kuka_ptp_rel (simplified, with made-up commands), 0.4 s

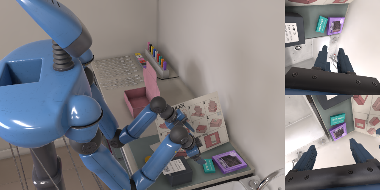R joints -12 17 124 9 -104 20, 563 -80 231, 53 27 -80, -3 95 30, 86. L joints -27 19 127 -14 -105 -69, 550 33 267, 66 -8 -75, 75 8 65, 28. Torso joints 740. Base. Camera 126 -1084 1238, 15 83 -54, 98 -19 -2

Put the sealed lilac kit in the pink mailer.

R: PTP_REL {A1 0.03, A2 0.47, A3 0.25, A4 0.07, A5 -0.71, A6 0.12}
L: PTP_REL {A1 -0.02, A2 0.55, A3 0.16, A4 -0.08, A5 -0.70, A6 -0.18}
SET_torso({t1 -28.1})
